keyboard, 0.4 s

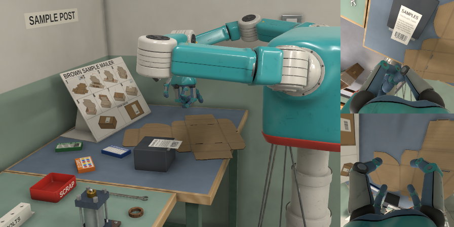R 0 434 1629, -24 95 -22, 73 3 -68, 79, tips 0 -49 123, 44 0 123, 0 44 123, -44 0 123. L 31 361 1192, -1 99 -12, -79 7 61, 0, tips 0 -25 79, -13 0 93, 0 1 108, -97 0 107. Base. Camera 554, -1 30 95, 100 4 0

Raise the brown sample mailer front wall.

R> f16 x3 thumb 0 -1 -1 index 14 0 2 middle 0 14 2 ring -14 0 2 L> d29 f37 w4 k3 q31 j2
